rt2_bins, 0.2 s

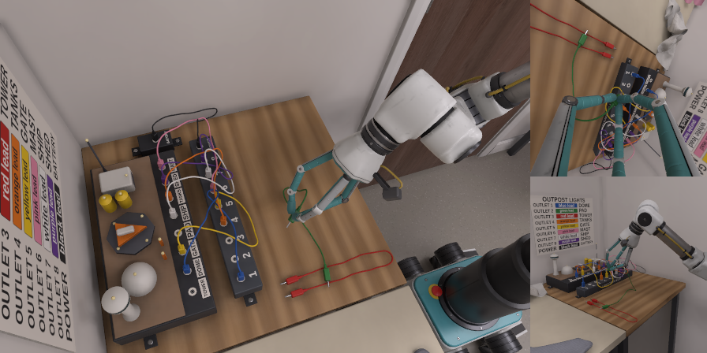R 571 -219 148, 58 7 -81, 81 -20 55, 4, tips 0 -11 198, 2 1 198, -9 6 199. Base. Camera 756 39 802, -20 -47 -86, -94 32 5

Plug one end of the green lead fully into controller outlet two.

0 142 117 128 91 124 193 255 128 128 128 128 128 128 128 128 128 128 128 128
